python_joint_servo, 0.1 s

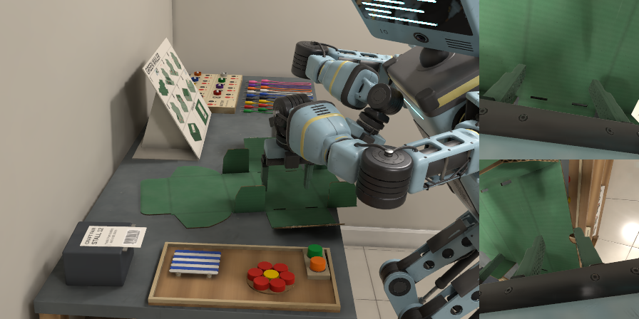R joints 131 6 -93 133 -111 98 29, 354 17 46, 48 5 -88, -87 -10 -48, 44. L joints 119 37 -80 105 93 -87 -16, 509 115 44, 1 -20 -98, -99 -11 1, 94. Torso joints 307. Base. Camera 674 1438 665, -4 -92 -39, -100 3 2
right.servo_j([2.287, 0.108, -1.628, 2.321, -1.936, 1.703, 0.515])
right.gripper.move(0.044)
left.servo_j([2.085, 0.641, -1.401, 1.830, 1.618, -1.518, -0.276])
left.gripper.move(0.094)
torso.move(0.307)
base.move(0.000, 0.000, 0.000)

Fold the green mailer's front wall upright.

right.servo_j([2.251, 0.101, -1.679, 2.316, -1.993, 1.690, 0.532])
left.servo_j([2.043, 0.642, -1.418, 1.833, 1.573, -1.485, -0.279])
